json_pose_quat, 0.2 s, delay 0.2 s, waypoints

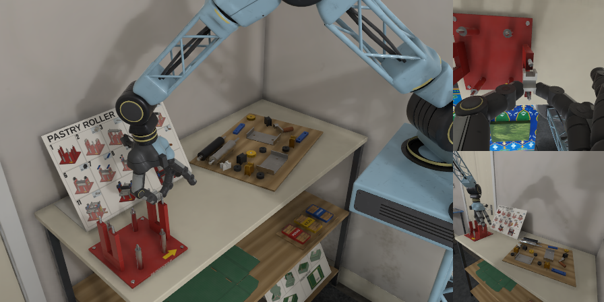R 637 386 1009, -1 -9 -100, -11 -99 9, 12, tips 0 -18 175, 30 99 175, 0 18 177, -30 99 175. Camera -66 1014 1707, 51 -68 -52, -80 -60 -1
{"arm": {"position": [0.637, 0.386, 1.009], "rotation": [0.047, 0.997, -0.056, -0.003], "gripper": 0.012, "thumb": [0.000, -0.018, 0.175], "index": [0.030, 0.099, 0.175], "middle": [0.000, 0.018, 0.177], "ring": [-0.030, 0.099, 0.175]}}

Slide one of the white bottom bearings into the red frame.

{"arm": {"position": [0.636, 0.386, 1.001], "rotation": [0.046, 0.997, -0.056, -0.002], "gripper": 0.000, "thumb": [0.000, 0.014, 0.157], "middle": [0.000, -0.033, 0.143]}}
